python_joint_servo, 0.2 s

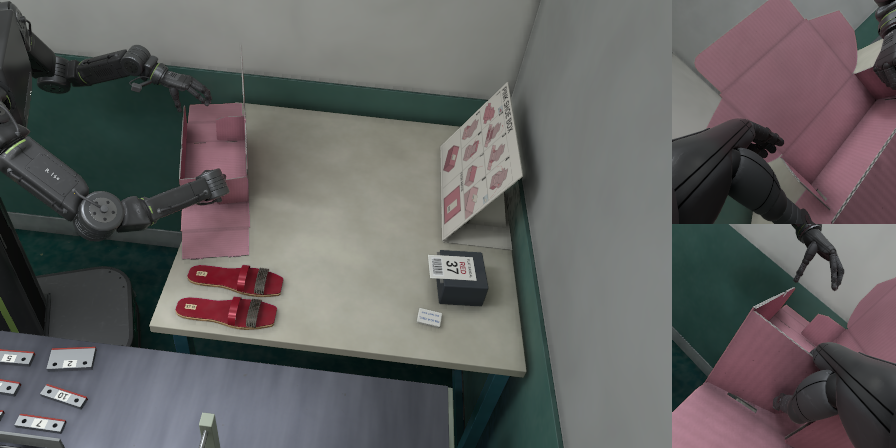R joints 45 33 -58 71 101 -60 -65, 522 -104 831, -8 21 -97, 17 97 20, 0, tips 11 38 103, 18 45 106, 3 49 106, -11 39 102, -24 41 92. L joints 7 33 -14 120 33 -51 4, 520 169 940, 39 -18 -90, -81 39 -43, 81, tips 13 11 103, 18 -89 104, 3 -89 105, -10 -90 102, -24 -88 86. Torso joints 759. Base. Camera 477 -1431 2045, 22 67 -71, 97 -25 6
right.servo_j([0.787, 0.582, -1.006, 1.242, 1.771, -1.052, -1.141])
right.gripper.move(0.000)
right.move_thumb(0.011, 0.038, 0.103)
right.move_index(0.018, 0.045, 0.106)
right.move_middle(0.003, 0.049, 0.106)
right.move_ring(-0.011, 0.039, 0.102)
right.move_little(-0.024, 0.041, 0.092)
left.servo_j([0.120, 0.573, -0.246, 2.091, 0.575, -0.898, 0.068])
left.gripper.move(0.081)
left.move_thumb(0.013, 0.011, 0.103)
left.move_index(0.018, -0.089, 0.104)
left.move_middle(0.003, -0.089, 0.105)
left.move_ring(-0.010, -0.090, 0.102)
left.move_little(-0.024, -0.088, 0.086)
torso.move(0.759)
base.move(0.000, 0.000, 0.000)

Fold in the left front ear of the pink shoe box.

right.servo_j([0.783, 0.567, -1.011, 1.208, 1.771, -1.054, -1.155])
right.move_thumb(0.019, 0.076, 0.075)
right.move_index(0.016, 0.019, 0.092)
right.move_middle(0.004, 0.033, 0.098)
right.move_little(-0.023, 0.041, 0.092)
left.servo_j([-0.017, 0.797, -0.124, 2.160, 0.866, -0.795, -0.032])
left.move_ring(-0.011, -0.090, 0.102)
